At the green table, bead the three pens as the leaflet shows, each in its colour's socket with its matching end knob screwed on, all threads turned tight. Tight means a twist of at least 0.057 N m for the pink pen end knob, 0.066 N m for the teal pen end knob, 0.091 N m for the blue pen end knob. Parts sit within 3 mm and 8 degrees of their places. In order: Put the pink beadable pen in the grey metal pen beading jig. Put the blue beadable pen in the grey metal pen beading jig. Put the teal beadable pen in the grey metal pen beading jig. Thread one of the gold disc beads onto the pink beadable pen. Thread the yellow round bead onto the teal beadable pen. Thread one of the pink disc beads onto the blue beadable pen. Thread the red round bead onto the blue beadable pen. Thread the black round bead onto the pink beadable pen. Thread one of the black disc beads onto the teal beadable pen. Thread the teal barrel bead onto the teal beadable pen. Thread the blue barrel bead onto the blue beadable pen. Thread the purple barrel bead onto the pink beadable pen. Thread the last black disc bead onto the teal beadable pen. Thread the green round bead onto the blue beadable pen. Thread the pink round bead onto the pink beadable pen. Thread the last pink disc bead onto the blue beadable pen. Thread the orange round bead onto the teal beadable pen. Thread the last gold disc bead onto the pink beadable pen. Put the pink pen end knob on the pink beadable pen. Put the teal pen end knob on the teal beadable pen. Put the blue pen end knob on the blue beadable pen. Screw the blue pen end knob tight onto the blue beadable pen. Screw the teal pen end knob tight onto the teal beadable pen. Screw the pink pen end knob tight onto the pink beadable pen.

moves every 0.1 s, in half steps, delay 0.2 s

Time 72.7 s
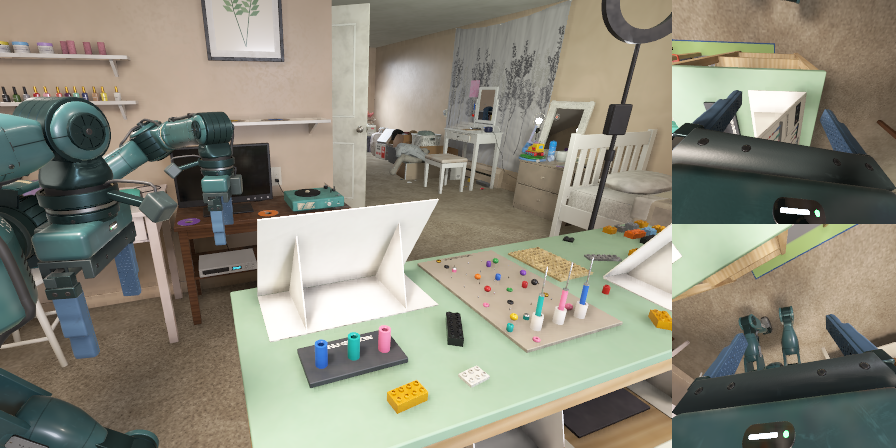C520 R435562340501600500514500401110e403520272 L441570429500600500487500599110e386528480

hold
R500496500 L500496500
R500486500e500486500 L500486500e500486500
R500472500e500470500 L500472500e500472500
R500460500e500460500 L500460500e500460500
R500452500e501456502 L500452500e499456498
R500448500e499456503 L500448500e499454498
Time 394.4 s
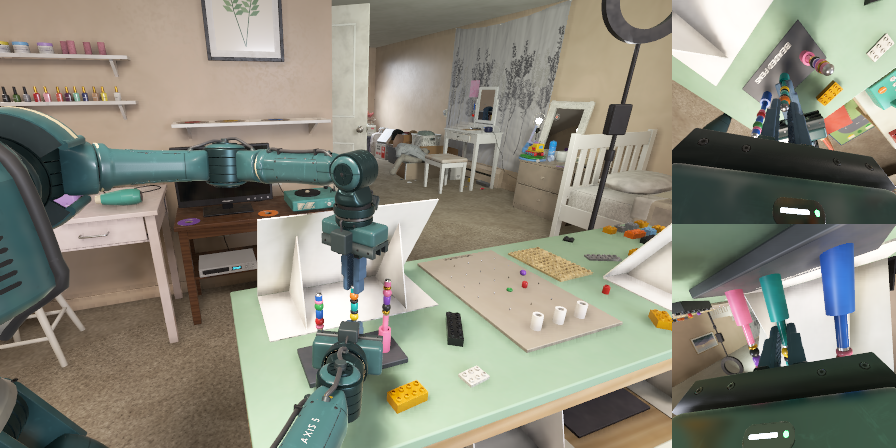C520 R510605396515522596401501515009e476573274 L509583391500600499561499421012e445533433

L501500502500604500500
L500500500500592500510
L500500500500558500508
hold
hold
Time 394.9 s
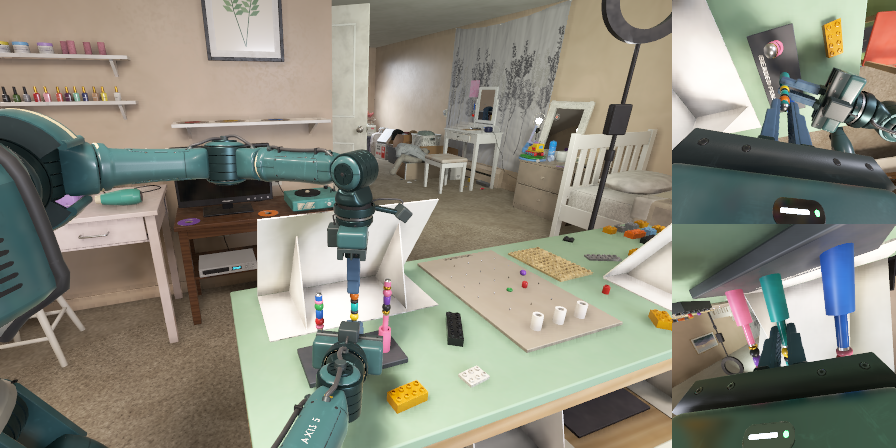C520 R510605396515522596401501515009e476574274 L509583392500600499474499404021e445533433

L500500500500496500500
L500500500500466500500
L500500500500430500500e502494499
L500500500500406500500
L500498500500394500500
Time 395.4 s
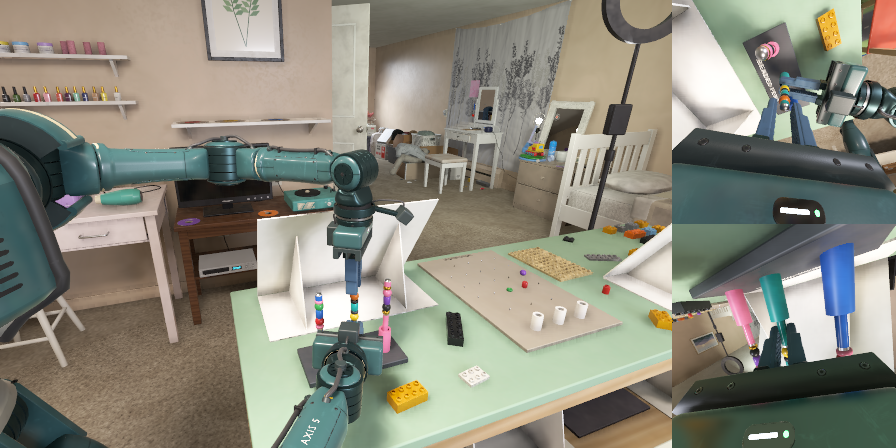C520 R510605396515522596401501515009e476574274 L509584392500600499487499401020e445533433

L500500500500388500500
L500500500500386500500
L500500500500388500500e500500500
L500500500500388500500
L500500500500386500500
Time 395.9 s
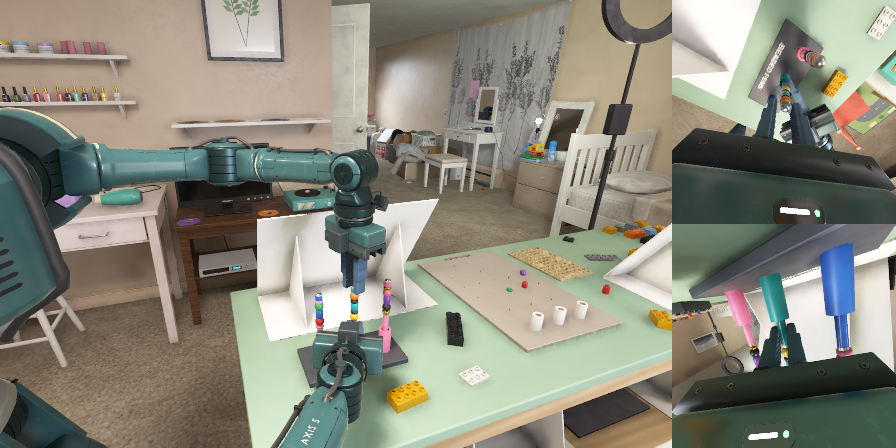C520 R510605396515522596401501515009e476574274 L509583392501600499576499435020e445534433

L500500500500386500500
L500502500500388500500
L500500500500388500500e498500501
L500500500500388500500
L500500500500388500500
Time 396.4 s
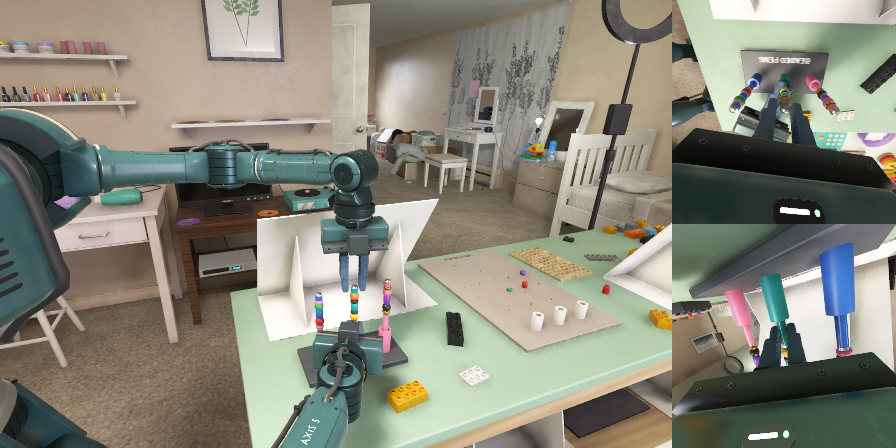C520 R510605396515522596401501515009e476574274 L509584392501600499594500533020e445535432

L500500500498388501500
L500500500500388500500e498502501
L500500500500386500500
L500500500500386500500
L500500500500388500500
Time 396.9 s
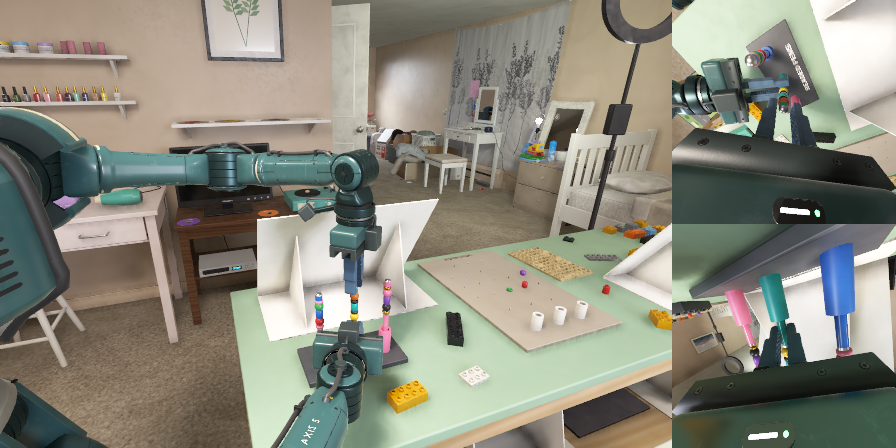C520 R510605396515522596401501515009e476574274 L509583392500600499520500598020e445536432

L500500500500388500500
L500500500500388500500e498502501
L498502501500388500500
L500500500500388500500
L500500500500386500500
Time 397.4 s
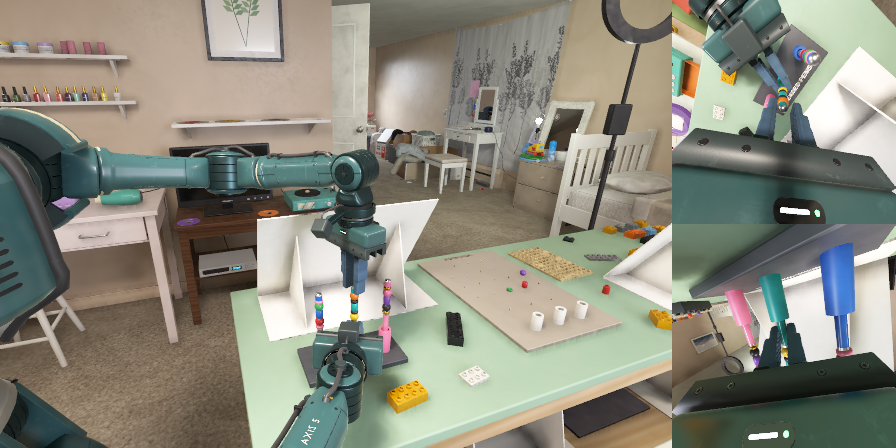C520 R510605396515522596401501515009e476574274 L509583392500600499425500566020e445538432

L500500500500386500500e498504501
L500500500500388500500
L500498500500396500500
L499500498500408500500
L500502500502442499500
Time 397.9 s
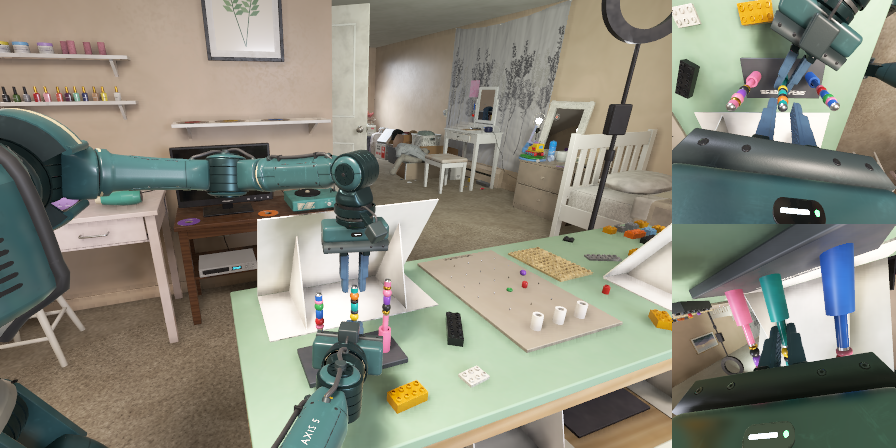C520 R510605396515522596401501515009e476574274 L509583392500600499405499469020e445540431

L500500500
hold
hold
L500500500500500500480
hold
